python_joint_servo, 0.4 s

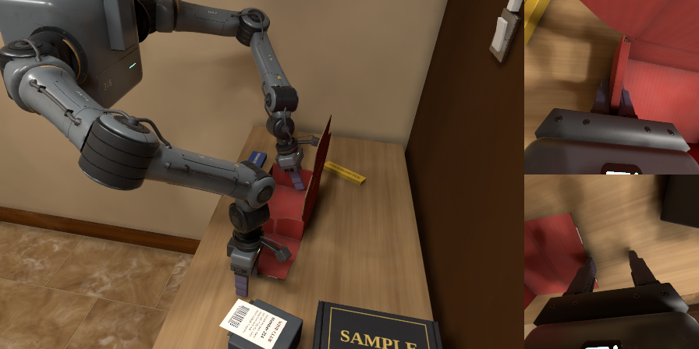R joints 89 40 -121 92 -58 -2 -31, 485 -271 23, 0 0 -100, -12 -99 0, 60. L joints 83 30 -116 90 -46 -24 -41, 564 155 22, 38 -5 -92, -12 -99 0, 14. Torso joints 459. Base. Camera 614 -931 797, -13 81 -57, 98 19 4
right.servo_j([1.548, 0.698, -2.112, 1.607, -1.018, -0.039, -0.546])
right.gripper.move(0.060)
left.servo_j([1.447, 0.526, -2.022, 1.575, -0.801, -0.417, -0.709])
left.gripper.move(0.014)
torso.move(0.459)
base.move(0.000, 0.000, 0.000)

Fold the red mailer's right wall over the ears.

right.servo_j([1.535, 0.838, -2.029, 1.687, -0.878, 0.071, -0.614])
right.gripper.move(0.062)
left.servo_j([1.427, 0.545, -2.046, 1.594, -0.726, -0.472, -0.745])
left.gripper.move(0.010)
torso.move(0.458)
